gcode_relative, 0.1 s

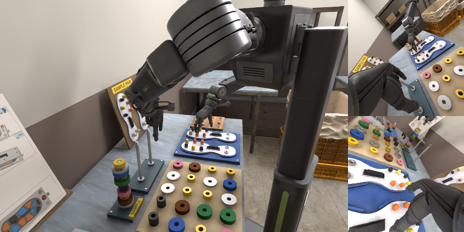R 329 -50 76, 0 0 -100, 26 96 0, 81, tips 12 -10 103, 20 89 104, 5 89 105, -8 34 55, -18 33 50. L 264 342 238, 0 0 -100, -54 84 0, 38, tips 13 -5 104, 12 -73 105, 5 -36 63, -9 -33 55, -18 -33 50. Base. Camera -195 779 572, 61 -69 -40, -76 -65 -3

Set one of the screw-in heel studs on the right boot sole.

T1 G91 G1 X7.2 Y-10.3 Z0.0 A0.0 B0.0 C0.0 S70.5
T1 M100 (thumb) 0.0 6.0 0.0
T1 M100 (index) 0.1 -5.8 -0.1
T1 M100 (middle) 0.0 -5.4 -0.2
T2 G91 G1 X0.0 Y0.0 Z0.0 A0.0 B0.0 C0.0 S37.5
